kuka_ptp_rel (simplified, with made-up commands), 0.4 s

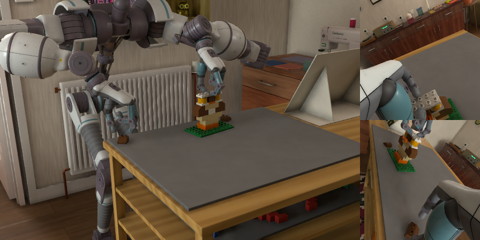R joints 142 79 -120 135 71 -44 21, 558 -243 62, 1 0 -100, 75 66 0, 23, tips 21 28 153, 22 88 155, 9 54 93. L joints 98 42 -60 130 46 -98 77, 649 64 142, 1 -13 -99, -100 -5 -1, 14, tips 25 -34 134, 27 -80 136, 9 -56 79. Torso joints 344. Base. Camera 1788 -887 546, -77 55 -32, 59 81 -2

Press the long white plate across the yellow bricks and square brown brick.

R: PTP_REL {A1 -0.05, A2 -0.02, A3 -0.03, A4 -0.10, A5 0.05, A6 0.07, A7 -0.08}
R: GRIP(22.5)
L: PTP_REL {A1 2.84, A2 -1.70, A3 -1.04, A4 -1.08, A5 1.30, A6 -4.66, A7 -1.65}
L: GRIP(19.2)
L: SET_thumb({thumb_x -0.1, thumb_y 3.9, thumb_z 0.0})
L: SET_index({index_x -1.1, index_y -4.9, index_z 0.0})
L: SET_middle({middle_x 0.0, middle_y 1.1, middle_z 6.0})
